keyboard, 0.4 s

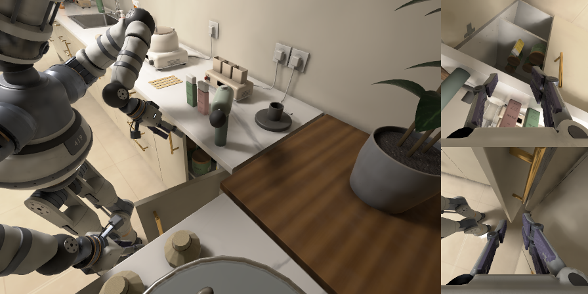R -220 628 265, 27 87 42, 84 0 -54, 30. L -150 484 616, 55 78 30, -78 35 51, 64. Camera 1404, 3 66 75, 100 -5 0

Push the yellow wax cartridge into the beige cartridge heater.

L> d27 f86 w7 i12 e8 l5
